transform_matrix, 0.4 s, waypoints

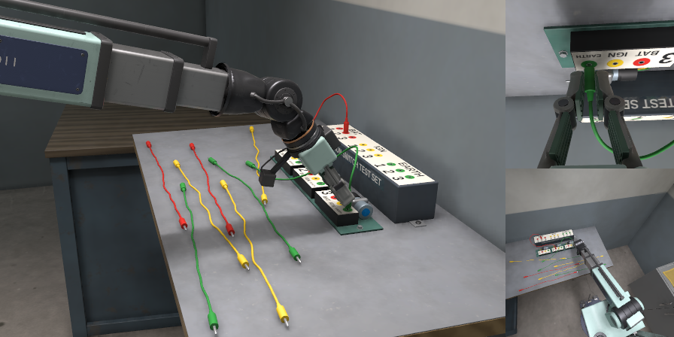R 760 87 61, 58 0 -82, 0 100 1, 11. Base. Camera 343 -805 478, 25 90 -35, 96 -27 0
matrix: -0.817 0.004 0.576 0.760 0.008 1.000 0.005 0.087 -0.576 0.008 -0.817 0.061; gripper: 0.011
base: 0.000 0.000 0.000

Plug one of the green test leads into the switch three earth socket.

matrix: -0.822 0.004 0.570 0.762 0.008 1.000 0.005 0.088 -0.570 0.009 -0.822 0.040; gripper: 0.005
